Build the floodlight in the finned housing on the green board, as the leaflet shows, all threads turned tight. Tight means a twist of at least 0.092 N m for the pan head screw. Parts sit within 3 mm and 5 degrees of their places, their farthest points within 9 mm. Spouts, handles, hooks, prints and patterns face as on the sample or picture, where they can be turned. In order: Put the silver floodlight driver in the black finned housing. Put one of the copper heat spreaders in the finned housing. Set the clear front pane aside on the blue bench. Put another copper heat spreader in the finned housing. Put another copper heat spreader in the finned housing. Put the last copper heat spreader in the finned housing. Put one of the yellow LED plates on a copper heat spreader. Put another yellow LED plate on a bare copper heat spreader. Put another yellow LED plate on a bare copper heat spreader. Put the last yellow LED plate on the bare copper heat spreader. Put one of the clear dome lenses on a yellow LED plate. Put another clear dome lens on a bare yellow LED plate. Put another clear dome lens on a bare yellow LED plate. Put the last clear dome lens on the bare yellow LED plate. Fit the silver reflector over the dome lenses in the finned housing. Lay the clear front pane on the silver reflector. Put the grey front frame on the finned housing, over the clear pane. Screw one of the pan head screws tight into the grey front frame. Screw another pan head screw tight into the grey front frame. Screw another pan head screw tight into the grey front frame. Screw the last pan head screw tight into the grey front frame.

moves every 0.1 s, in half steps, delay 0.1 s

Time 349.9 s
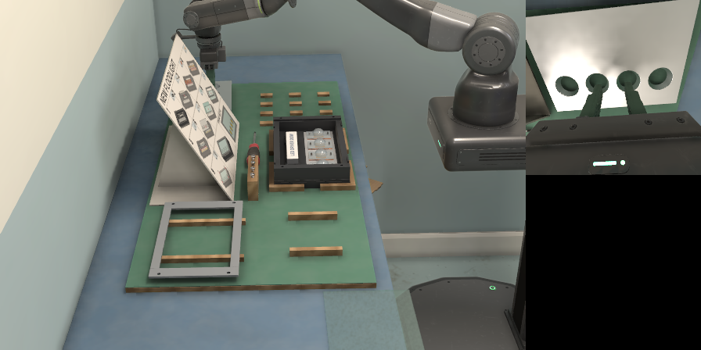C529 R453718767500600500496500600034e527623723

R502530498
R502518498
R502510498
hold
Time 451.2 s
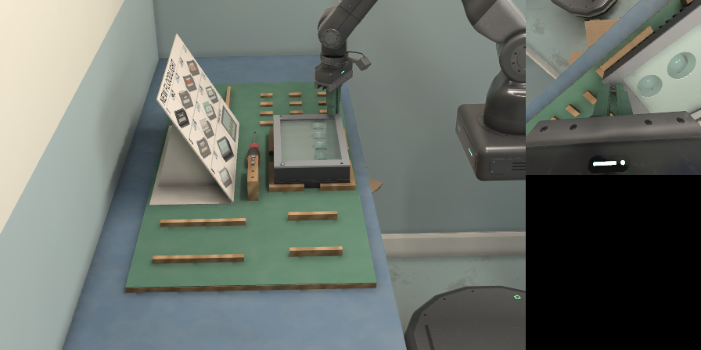C529 R534711710500600500437500422009e574572687

R502498498500616500500
R502498498500616500500
R502498498500616500500
R502498498500616500500
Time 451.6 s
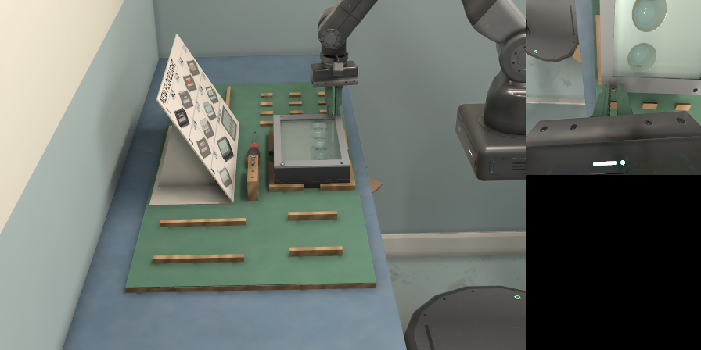C529 R534711710500600500400500498009e574572687

R502498498500616500500
R502498498500618500500
R502498498500618500500
R502498498500616500500
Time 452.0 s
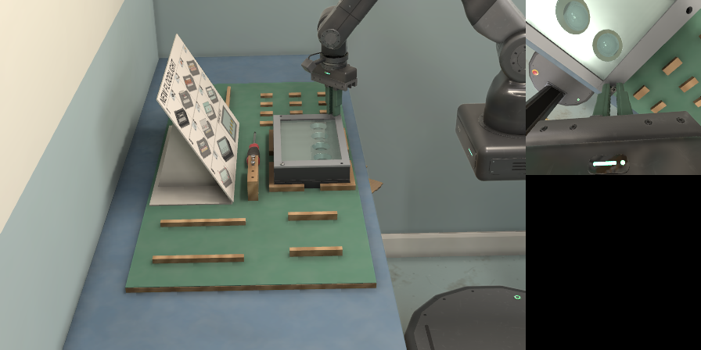C529 R534711710500600500436500577009e574572687

R500498498500616500500
R500498498500616500500
R500498498500616502500
R500498498500618502500
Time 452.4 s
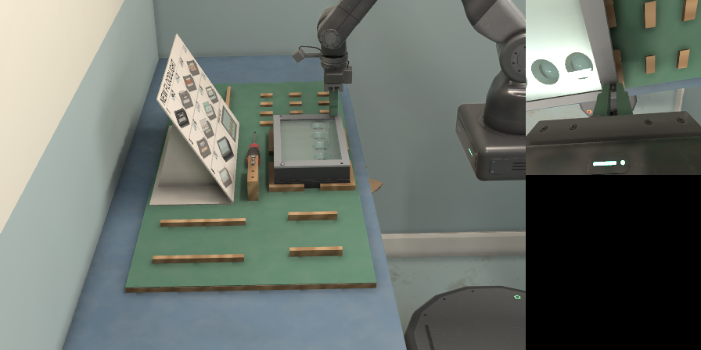C529 R534711710501600500519500598009e574572687

R500498500500618502500
R500498500500616502500
R500498500500616500500
R500498500500618500500
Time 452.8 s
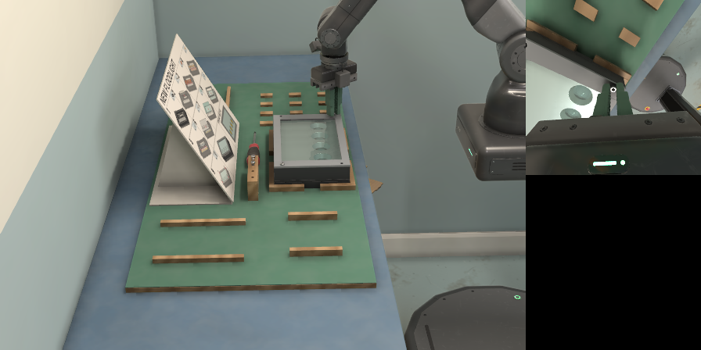C529 R534711710500600500589500546009e574572687

R500498500500618502500
R502498500500616500500
R502498500500616500500
R502498500502616500500
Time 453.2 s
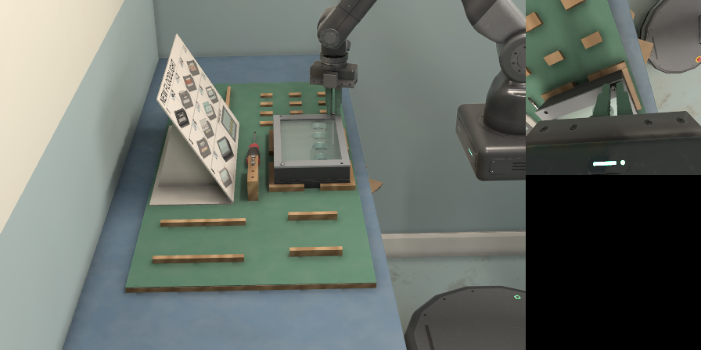C529 R534711710500600499592500460009e574572687

R502498500502616500500
R502498500500614500500
R502498500500598500500
R502498500500574500510
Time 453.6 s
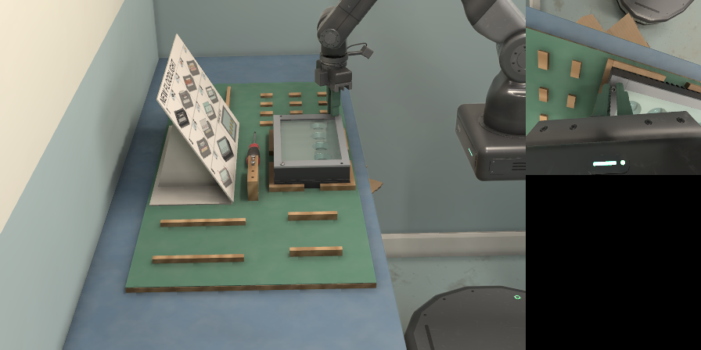C529 R534711710500600500529500404009e574572687

R502498500500542500505
hold
hold
hold
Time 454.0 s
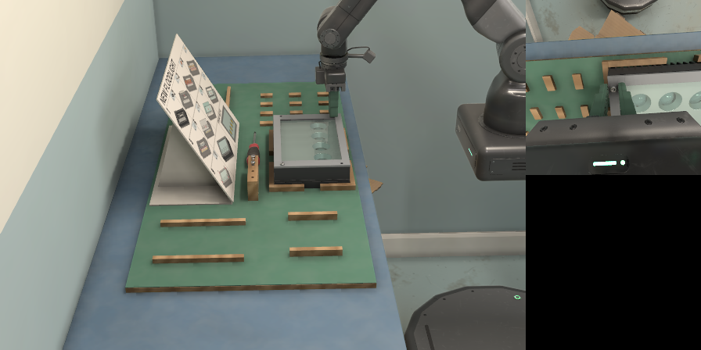C529 R534711710500600500503500400019e574572687

hold
R502498500500496500500
R502498500500470500500
R502498498500440502500
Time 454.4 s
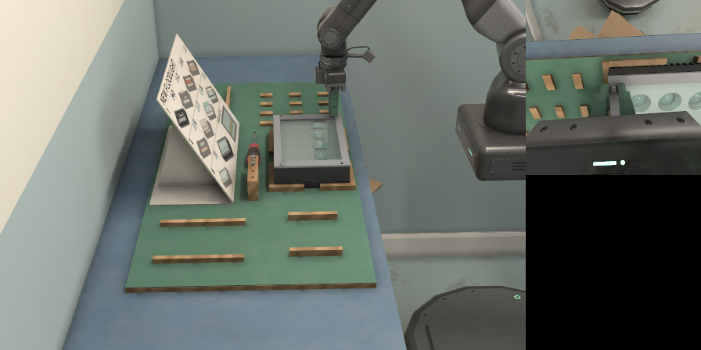C529 R534711710500600500507500400014e574572687

R502500498500412502500
R504498499500392500500
R502498500500386500500
R502498500500384500500
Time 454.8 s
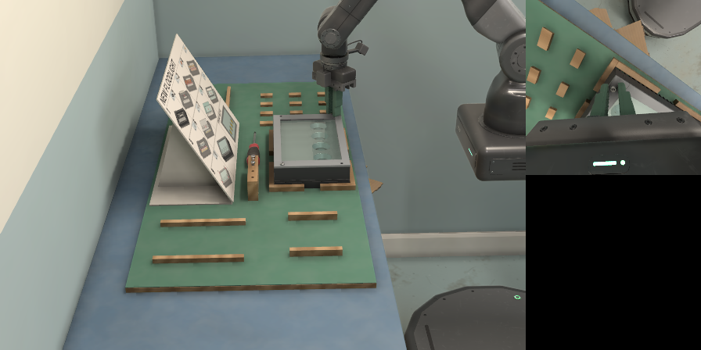C529 R534711710500600500570500429014e574572687

R502500500500382500500
R502500500500382500500
R502498500500384500500
R502498500500384500500
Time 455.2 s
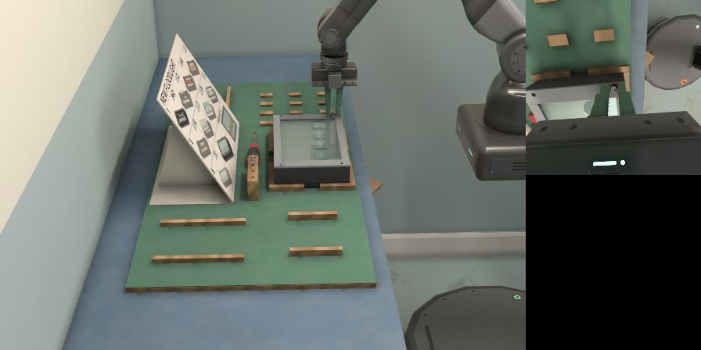C529 R534711710500600500599500511014e574572687

R502498498500384500500
R502498500500384500500
R504498499500382500500
R502498500500382500500
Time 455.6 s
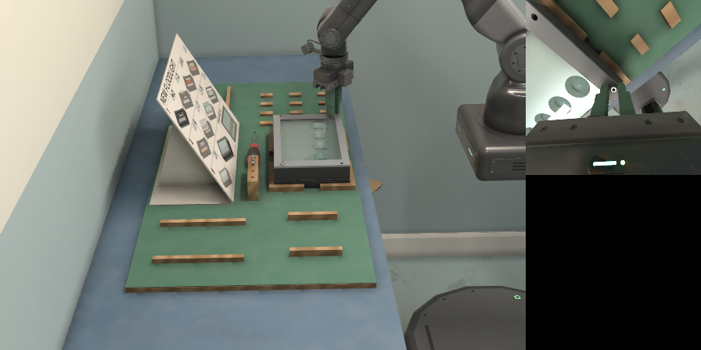C529 R534711710500600500554500584014e574572687

R502500500500384500500
R502500500500384500500
R502498500500384500500
R502498500500382500500
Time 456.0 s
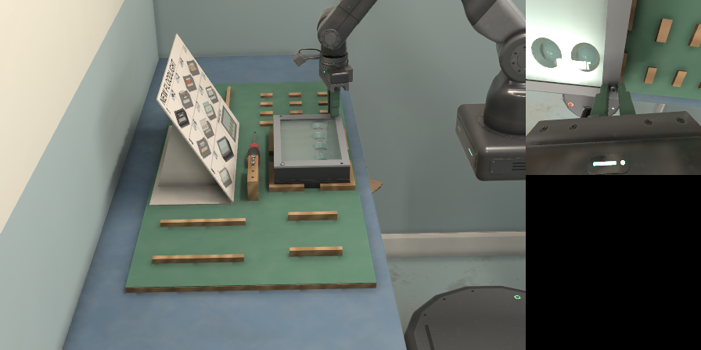C529 R534711710500600500469500595014e574572687

R502498498500382500500
R502498498500384500500
R502498500500384500500
R502500500500384500500
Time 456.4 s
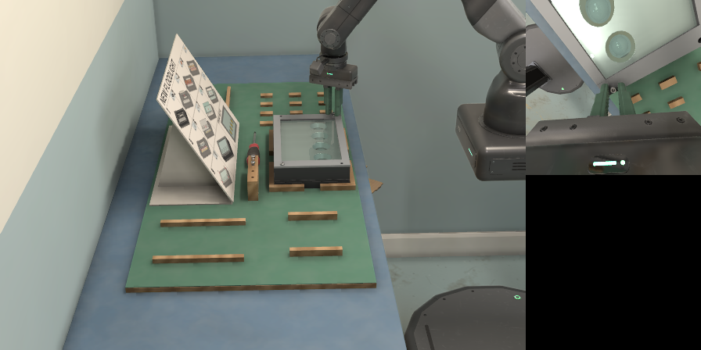C529 R534711710501600500406501535014e574572687

R502500500500382500500
R504498499500382500500
R504498499500384500500
R502498500498386500500
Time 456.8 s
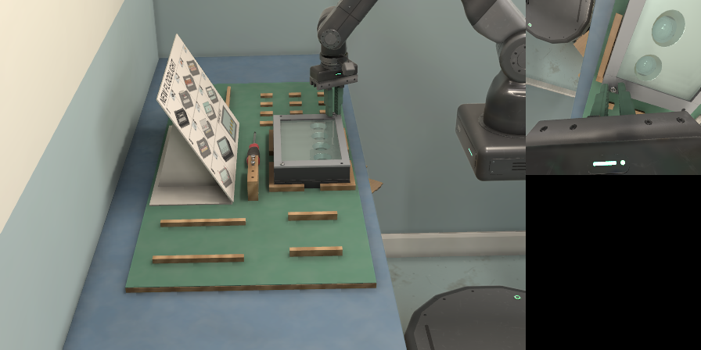C529 R534711710501600501414501449014e574572687

R500498500498402500500
R502498500500426500486
R502498500500460502500
R502500500500486502500
